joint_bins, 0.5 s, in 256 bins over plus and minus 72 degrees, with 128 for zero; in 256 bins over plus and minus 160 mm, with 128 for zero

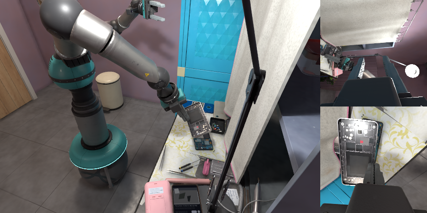R joints 8 125 -46 114 125 -17 99, 336 -466 798, 50 1 -86, -81 34 -47, 1. L joints 78 27 -54 108 101 -33 79, 389 -154 1114, 10 -99 -1, 0 -1 100, 40. Torso joints 75. Camera 19 -903 1246, 35 72 -60, 90 -44 -1

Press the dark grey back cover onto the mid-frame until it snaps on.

95 130 148 115 131 93 141 0 128 128 128 128 128 128 128 128 128
